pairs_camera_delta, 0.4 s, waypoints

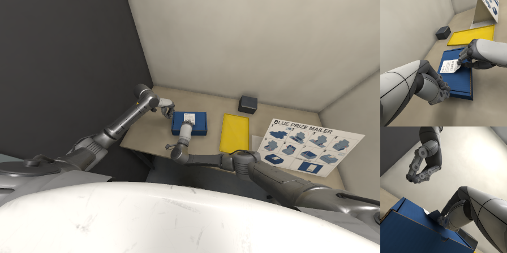R -14 -18 827, 21 -34 92, 15 -92 -37, 0, tips 17 43 133, 18 55 134, 7 48 68, -11 46 60. L -133 -65 805, -2 64 77, -82 42 -38, 0, tips 17 -42 134, 25 -52 135, 6 -54 135, -11 -55 131. Base. Head 8 58. Camera 1581, 0 -52 -85

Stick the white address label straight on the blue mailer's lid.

R: position x=+1 y=+0 z=+1 rotation rx=+0.0 ry=-0.1 rz=+0.0 thumb thumb_x=+3 thumb_y=+9 thumb_z=-3 index index_x=+2 index_y=-10 index_z=-4 middle middle_x=+0 middle_y=+0 middle_z=+0 ring ring_x=+0 ring_y=+0 ring_z=+0 | L: position x=+78 y=-28 z=+28 rotation rx=+0.0 ry=-0.1 rz=+0.1 thumb thumb_x=+1 thumb_y=-3 thumb_z=-1 index index_x=+1 index_y=-3 index_z=+0 | base forward=+0 left=+0 turn_left=+0.0 | head pan=-0.1 tilt=+0.0
